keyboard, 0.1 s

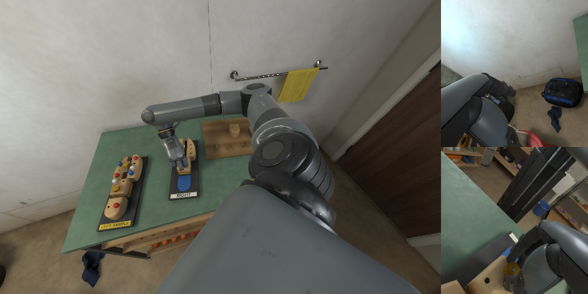R -168 541 363, 0 100 0, 43 0 -90, 17, tips 15 30 123, 25 62 124, 6 63 124, -13 41 62. L -559 273 -204, 0 100 0, 79 0 -61, 96, tips 17 13 122, 29 -106 123, 6 -107 125, -18 -107 121. Base. Head -52 50. Camera 630, 0 77 64, 100 0 0

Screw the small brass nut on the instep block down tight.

R> r1 e10 x15 thumb 1 2 -1 ring 0 0 -1
